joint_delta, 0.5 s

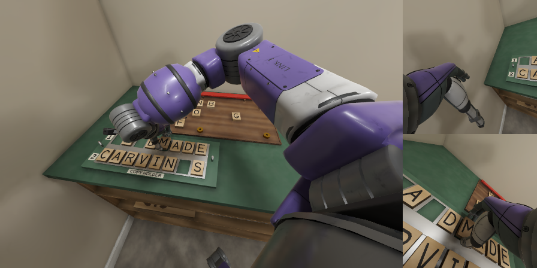R joints 123 31 -115 110 59 -95 130, 506 -154 45, -3 -6 -100, 67 -74 2, 49, tips 15 15 124, 23 78 125, 6 78 125, -10 42 56. L joints 83 39 -16 114 47 -115 30, 525 251 247, 0 0 -100, -100 0 0, 96, tips 15 12 123, 21 -106 124, 4 -106 125, -13 -107 122. Torso joints 418. Base. Head -40 47. Camera 152 -51 448, 52 -44 -73, -64 -76 0

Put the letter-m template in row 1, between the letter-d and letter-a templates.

R492498497497492504503486t501521496i499490498m499490497r500500500 B500500500
